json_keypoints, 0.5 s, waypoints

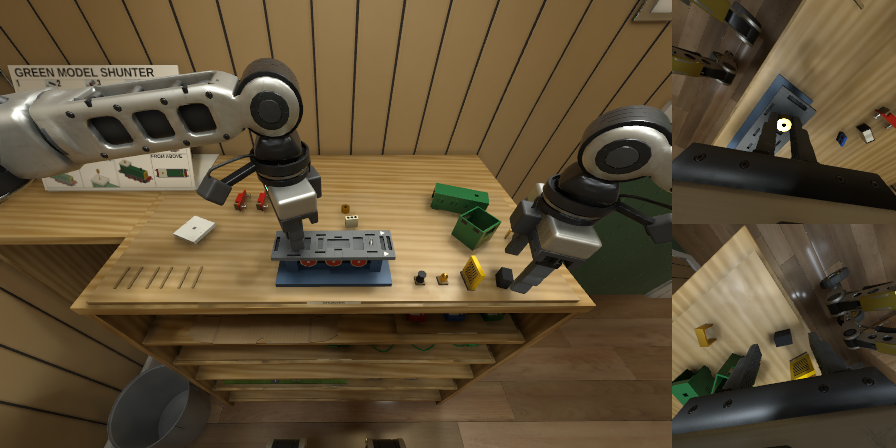R 356 -290 62, 0 0 -100, -94 35 0, 67. L 389 67 94, 0 0 -100, 91 42 0, 18. Base. Head 0 45. Camera 121 0 391, 71 0 -71, 0 -100 0
{"right": {"points": [356.7, -289.9, 181.8, 397.1, -305.4, 61.8, 315.7, -275.5, 61.8]}, "left": {"points": [388.7, 66.5, 214.2, 406.0, 74.7, 94.3, 371.4, 58.7, 94.2]}, "base": [0.0, 0.0, 0.000], "head": [0.001, 0.785]}

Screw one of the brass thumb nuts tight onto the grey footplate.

{"right": {"points": [356.6, -289.9, 182.0, 397.0, -305.4, 62.0, 315.6, -275.5, 62.1]}, "left": {"points": [388.7, 66.5, 213.9, 405.4, 87.3, 94.0, 372.1, 46.1, 93.9]}}
